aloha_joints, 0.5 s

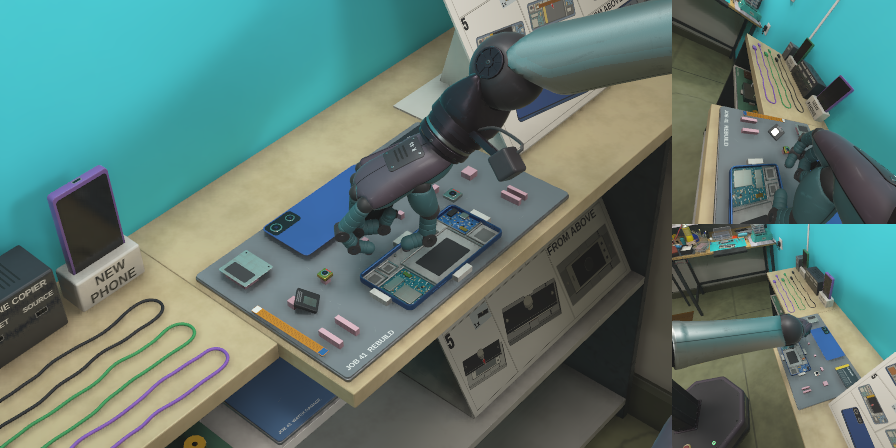R joints 56 93 65 80 -44 37 -67, 598 -35 36, 4 10 -99, 48 87 11, 16, tips 17 24 106, 18 67 107, 7 43 73, -10 41 65, -21 39 58. Torso joints 832. Camera -85 541 834, 61 -46 -64, -64 -76 -6
[0.973, 1.617, 1.127, 1.389, -0.761, 0.639, -1.165, 0.17, 0.017, 0.024, 0.106, 0.018, 0.067, 0.107, 0.007, 0.043, 0.073, -0.010, 0.041, 0.065, -0.021, 0.039, 0.058, 0.832]

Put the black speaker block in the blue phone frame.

[0.805, 1.759, 1.309, 1.141, -0.767, 1.048, -1.816, 0.16, 0.017, 0.025, 0.107, 0.017, 0.069, 0.108, 0.006, 0.043, 0.075, -0.010, 0.041, 0.067, -0.021, 0.039, 0.059, 0.831]
